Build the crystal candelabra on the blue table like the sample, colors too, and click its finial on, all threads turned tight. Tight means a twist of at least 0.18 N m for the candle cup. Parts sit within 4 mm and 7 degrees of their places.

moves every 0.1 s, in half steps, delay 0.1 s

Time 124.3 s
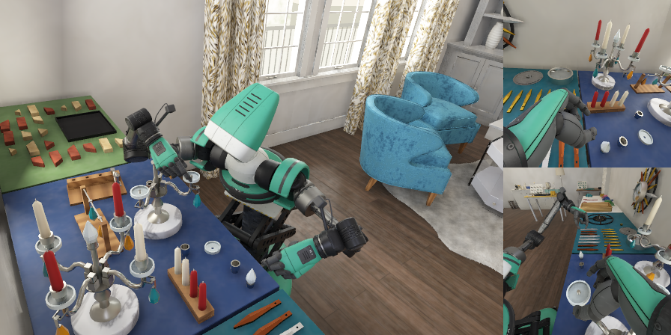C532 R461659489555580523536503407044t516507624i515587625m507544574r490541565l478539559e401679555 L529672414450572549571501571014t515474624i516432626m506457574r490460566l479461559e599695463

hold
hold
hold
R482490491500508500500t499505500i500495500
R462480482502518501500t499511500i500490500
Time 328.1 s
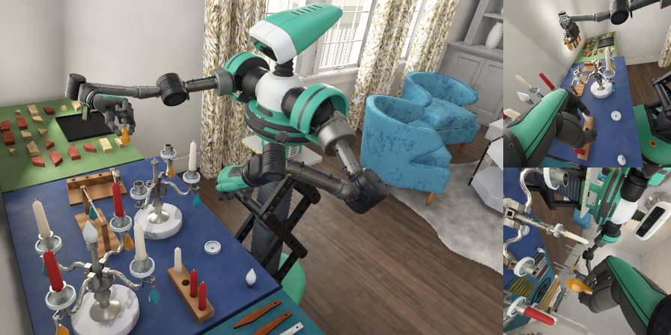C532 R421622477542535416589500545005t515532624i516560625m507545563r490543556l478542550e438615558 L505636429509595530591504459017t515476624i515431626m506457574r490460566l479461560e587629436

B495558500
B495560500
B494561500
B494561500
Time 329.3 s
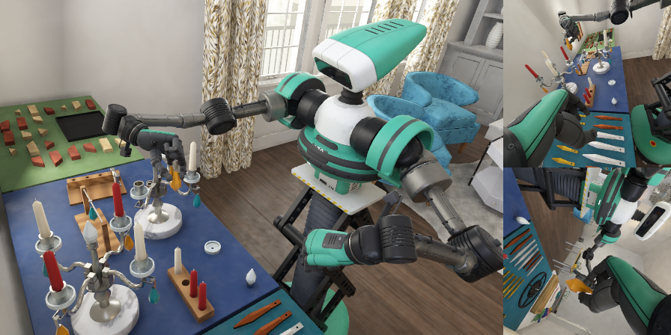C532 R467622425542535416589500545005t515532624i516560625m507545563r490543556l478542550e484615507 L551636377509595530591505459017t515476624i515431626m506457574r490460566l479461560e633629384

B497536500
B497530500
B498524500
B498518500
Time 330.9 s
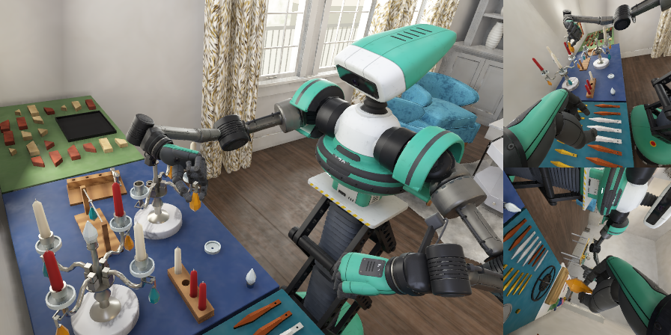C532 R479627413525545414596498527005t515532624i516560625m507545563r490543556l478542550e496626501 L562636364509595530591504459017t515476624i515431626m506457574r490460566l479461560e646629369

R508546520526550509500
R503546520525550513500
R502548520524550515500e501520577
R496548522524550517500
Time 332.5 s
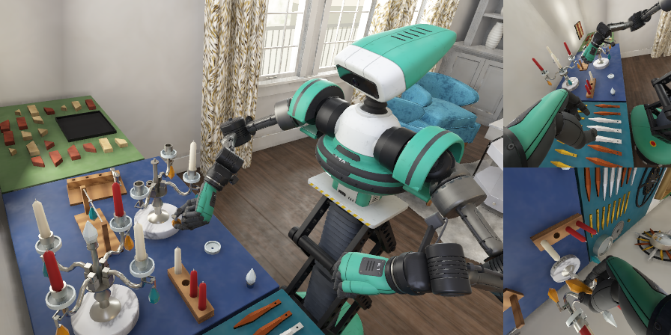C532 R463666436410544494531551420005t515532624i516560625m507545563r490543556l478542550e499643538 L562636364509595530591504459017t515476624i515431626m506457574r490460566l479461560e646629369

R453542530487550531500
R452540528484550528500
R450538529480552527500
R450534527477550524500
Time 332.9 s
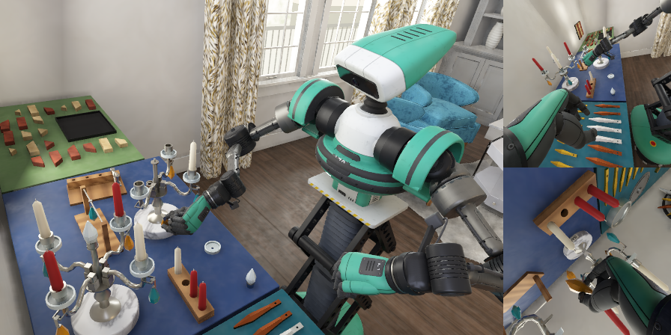C532 R454673443406526522492544411005t515532624i516560625m507545563r490543556l478542550e504651536 L562636364509595530591504459017t515476624i515431626m506457574r490460566l479461560e646629369

R448532526475550523500
R446528526474550520500
R445524525471550515500
R443520524470550513500
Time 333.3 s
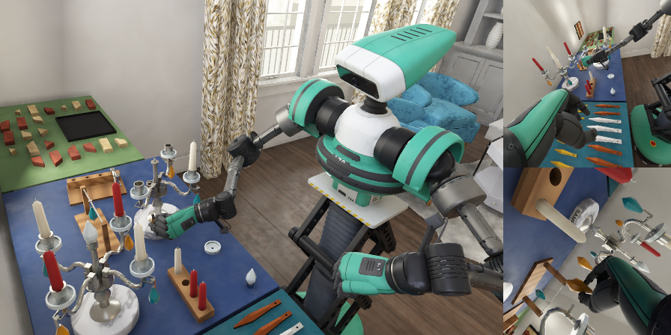C532 R444679449415519549456525414005t515532624i516560625m507545563r490543556l478542550e508657529 L562636364509595530591504459017t515476624i515431626m506457574r490460566l479461560e646629369

R441516524469550510500
R446514521470546506500
R454508518473540503500
R466506513481532500500
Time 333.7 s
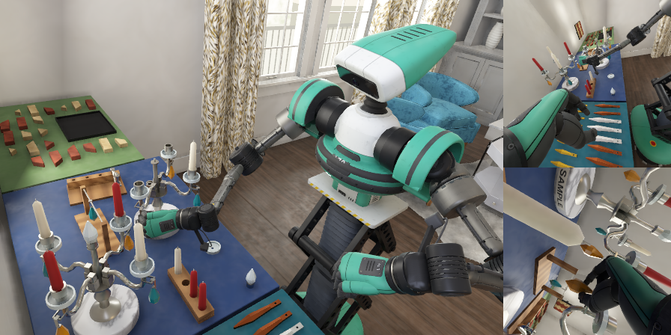C532 R434683454433527569429504430005t515532624i516560625m507545563r490543556l478542550e510659518 L562636364509595530591504459017t515476624i515431626m506457574r490460566l479461560e646629369

R476502508487522500500
R488500504492510499500
hold
R501500503500500500500
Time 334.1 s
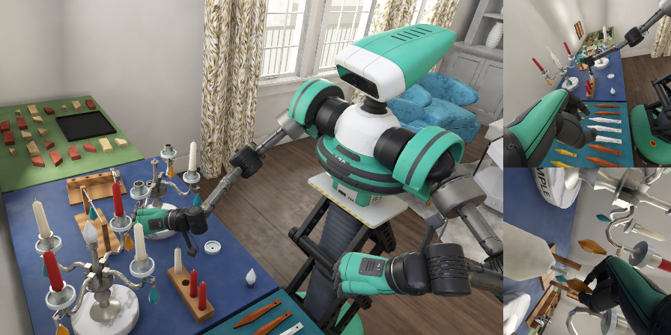C532 R430683455443534575420499439005t515532624i516560625m507545563r490543556l478542550e510657511 L562636364509595530591504459017t515476624i515431626m506457574r490460566l479461560e646629369

hold
hold
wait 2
R499500504
R495500507
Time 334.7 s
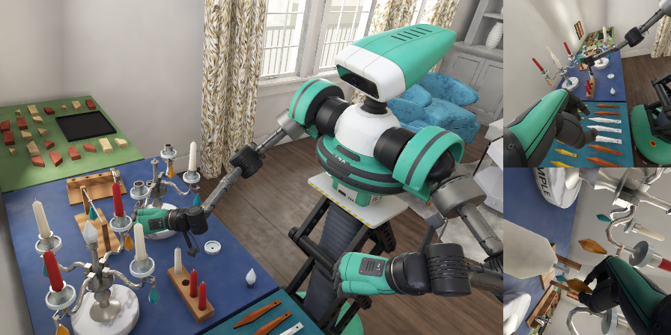C532 R430683456443533575420499439005t515532624i516560625m507545563r490543556l478542550e511658511 L562636364509595530591504459017t515476624i515431626m506457574r490460566l479461560e646629369

R497500509
R500500511
R503500510
R503500510
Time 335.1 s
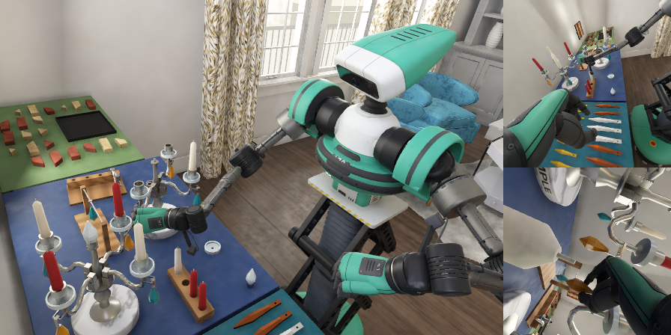C532 R430684457443533575420499439005t515532624i516560625m507545563r490543556l478542550e510658513 L562636364509595530591504459017t515476624i515431626m506457574r490460566l479461560e646629369

R500500511
R500500511
R500504506
R501508503
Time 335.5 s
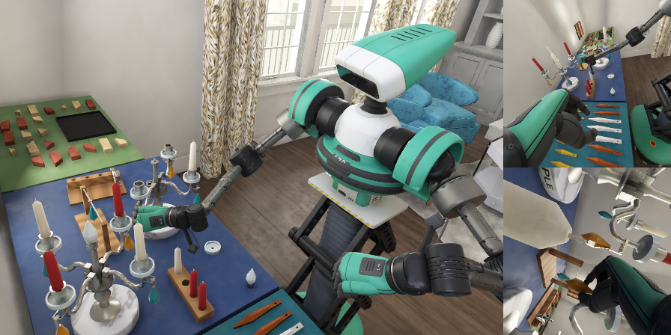C532 R430684459443533575420499439005t515532624i516560625m507545563r490543556l478542550e510658515 L562636364509595530591504459017t515476624i515431626m506457574r490460566l479461560e646629369

R501512498502502501500
R501512498
R501510498
hold
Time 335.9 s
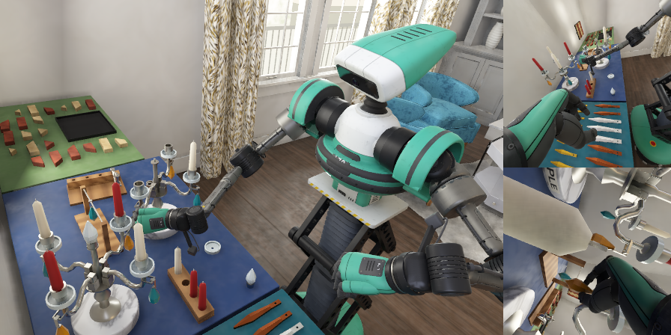C532 R430686459443532576420499440005t515532624i516560625m507545563r490543556l478542550e511659514 L562636364509595530591504459017t515476624i515431626m506457574r490460566l479461560e646629369

hold
hold
Rt501510497i501490497
Rt501500500i500499500
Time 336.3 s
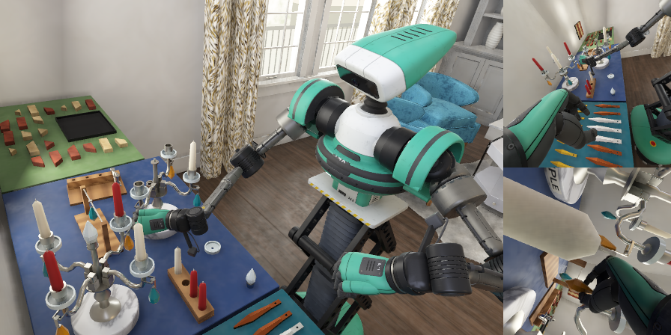C532 R430686459443532576420499440005t515532624i516560625m507545563r490543556l478542550e511659514 L562635364509595530591504459017t515476624i515431626m506457574r490460566l479461560e646629369

Rt500499500i500501500
Rt500499500i500501500
Rt500499500i500502500
Rt501498500i500502500
Rt501495500i500505500m500499504r500498503l500498503
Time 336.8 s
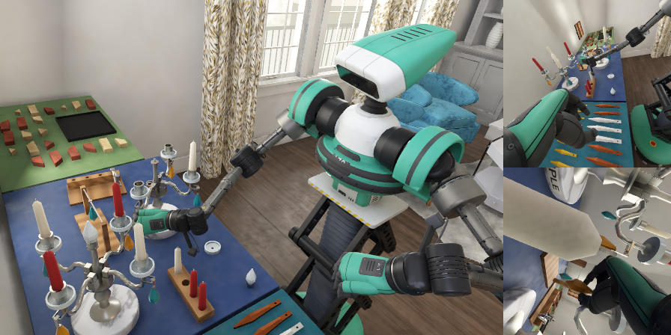C532 R430686459443532576420499440010t515529624i515563626m507545563r490543556l478542550e511659514 L562636364509595530591504459017t515476624i515431626m506457574r490460566l479461560e646629369

Rt500496500r500499503l500499503
Rt500498500m500499508r500498506l501498506
Rm499500505r500500504l501499503
Rm499501504r500500502l500500502
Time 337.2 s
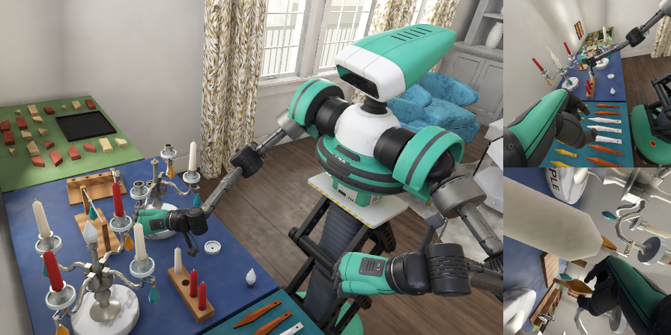C532 R430687459443532576420499440015t515526624i515568626m507543569r490541561l478540555e511659514 L562636364509595530591504459017t515476624i515431626m506457574r490460566l479461560e646629369

Rm500500502r500500502l500500502
Rm500500502
Rm500500502r500500502
Rm500500502r500500502l500500502
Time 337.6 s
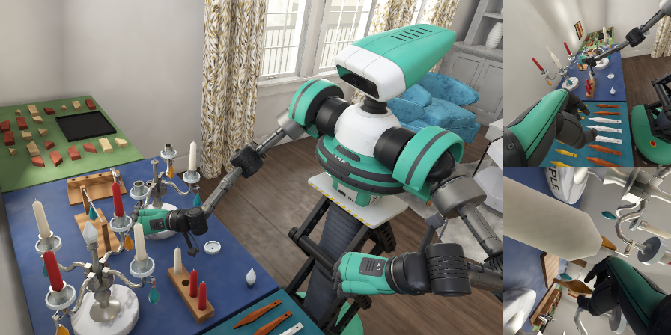C532 R430686459443532576420499440015t515526624i515568626m506544572r490541564l478539558e511659514 L562636364509595530591504459017t515476624i515431626m506457574r490460566l479461560e646629369

hold
Rm500500501r500499501l501500501
Rr500499501
hold
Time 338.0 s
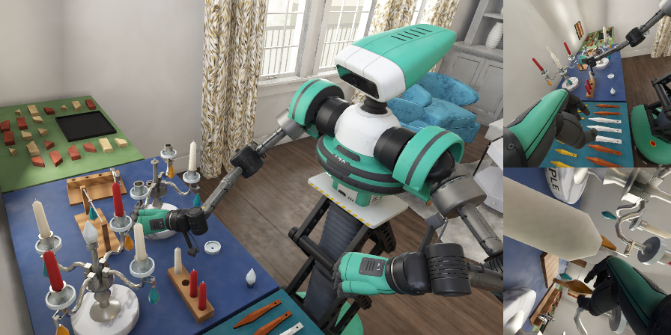C532 R430686459443532576420499440015t515526624i515568626m506544574r490541565l479539559e511659514 L562636364509595530591504459017t515476624i515431626m506457574r490460566l479461560e646629369

hold
hold
R505496493
R511494487
R516490480e498494489
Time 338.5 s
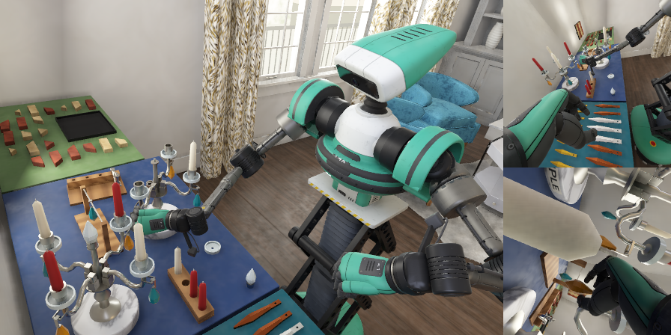C532 R430686459443532576420499440015t515526624i515568626m506544574r490540566l479539559e511659514 L562636364509595530591504459017t515476624i515431626m506457574r490460566l479461560e646629369

R516490480
R514490479
R513494481
R513492481
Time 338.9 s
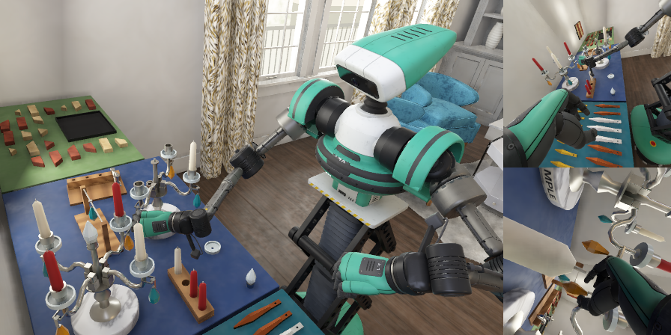C532 R433685455443532576420499440015t515526624i515568626m506544574r490540566l479539559e511658511 L562636364509595530591504459017t515476624i515431626m506457574r490460566l479461560e646629369

R515490482
R519480483
R522468486500498500500
R526448499500496500500
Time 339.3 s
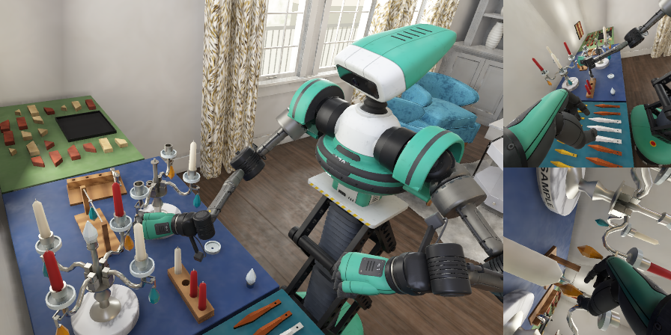C532 R436683451443533576420499440015t515526624i515568626m506544574r490540566l479539559e512658509 L562636364509595530591504459017t515476624i515431626m506457574r490460566l479461560e646629369

R529430514502494501500
R529412531502492501500
R529400544501492503500
R525396555501492503500
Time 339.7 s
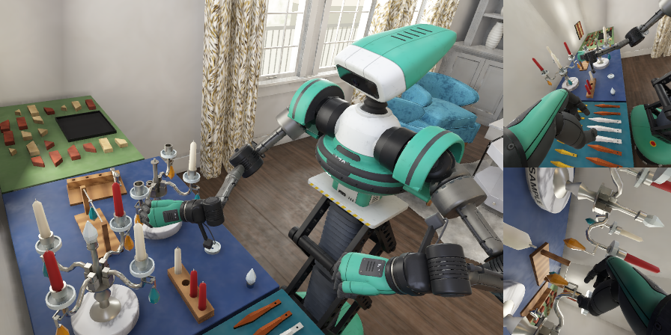C532 R441670453440532573423499437015t515526624i515568626m506544574r490540566l479539559e510658514 L562636364509595530591504459017t515476624i515431626m506457574r490460566l479461560e646629369

R523398561502490501500e476480568
R520402569502488501500e476474574
R518402574502488501500
R516408582502486501500
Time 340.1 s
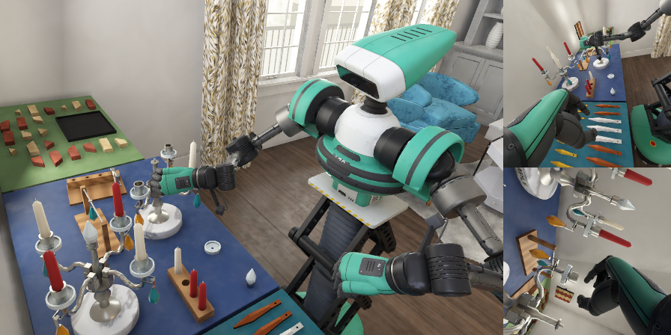C532 R446649464434531568428499431015t515526624i515568626m506544574r490540566l479539559e506655528 L562636364509595530591504459017t515476624i515431626m506457574r490460566l479461560e646629369

R511412589502484501500
R509422596501482498500
R506432598501480498500
R504450586500482500500
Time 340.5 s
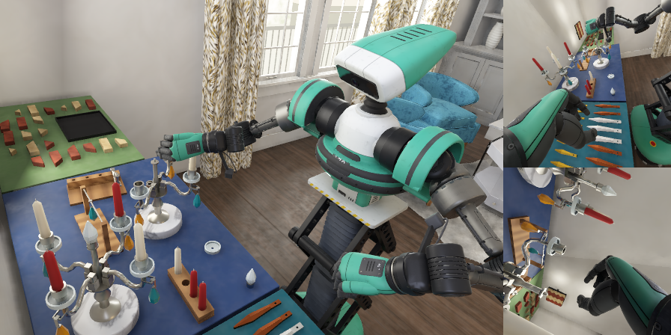C532 R448632481426531560436499423015t515526624i515568626m506544574r490540566l479539559e505648548 L562636364509595530591504459017t515476624i515431626m506457574r490460566l479461560e646629369

R498468571500486500500
R497480563500488500500
R496484558501488498500e546448586
R496488554501486498500e559496561
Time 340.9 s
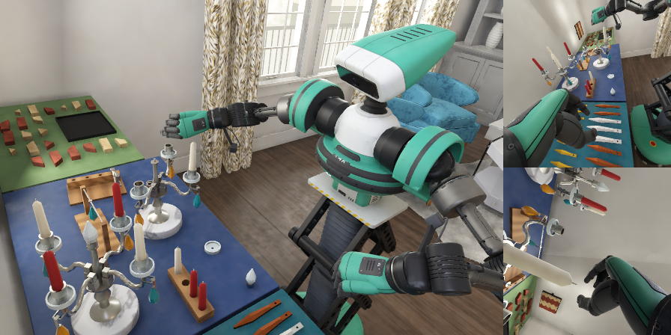C532 R448625496420531551446500416015t515526624i515568626m506544574r490540566l479539559e510635570 L562635364509595530591504459017t515476624i515431626m506457574r490460566l479461560e646629369

R493496557499486497500e573554534
R491502562498488499500e581582516
R489506568500488500500e586580509
R483518583500482500500
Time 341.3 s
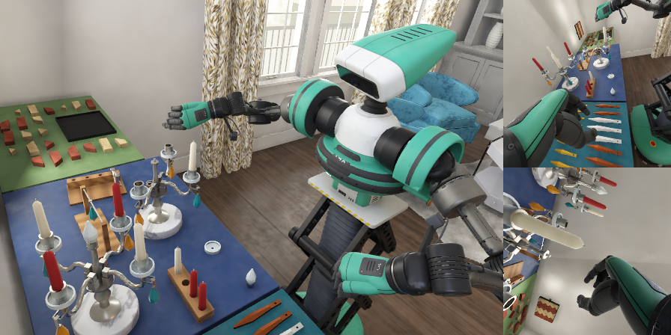C532 R447624507416533543455500411015t515526624i515568626m506544574r490540566l479539559e524641579 L562636364509595530591504459017t515476624i515431626m506457574r490460566l479461560e646629369

R477532600501478498500
R475546601500482500500
R475548589499490502500
R477546564
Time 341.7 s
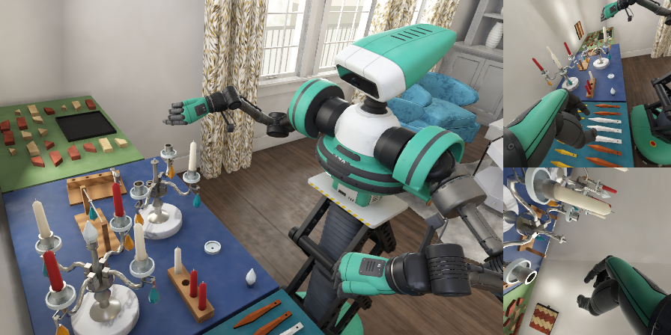C532 R443629524411533531467500406015t515526624i515568626m506544574r490540566l479539559e545653581 L562636364509595530591504459017t515476624i515431626m506457574r490460566l479461560e646628369

R482538545
R490522522
hold
R500500500
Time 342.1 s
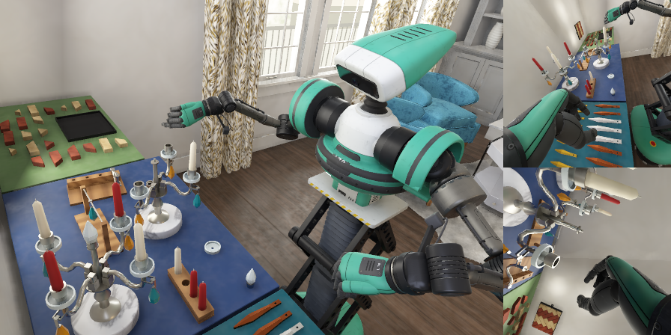C532 R439637534410533530469500405015t515526624i515568626m506544574r490540566l479539559e553654582 L562636364509595530591504459017t515476624i515431626m506457574r490460566l479461560e646628369

hold
hold
B500499501
B498496504
B496491508
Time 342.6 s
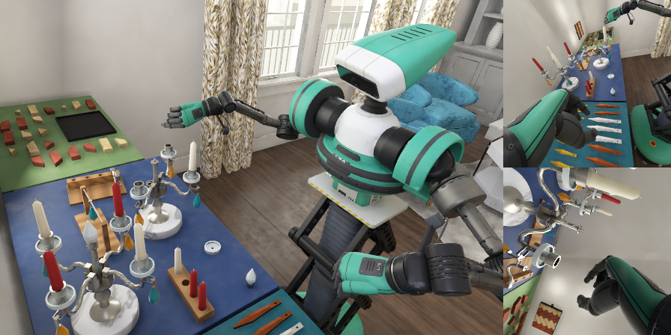C532 R439637534410533530469500405015t515526624i515568626m506544574r490540566l479539559e553654582 L563636364509595530591504460017t515476624i515431626m506457574r490460566l479461560e646628369

B493486513
B491481517
B488477521
B487473525
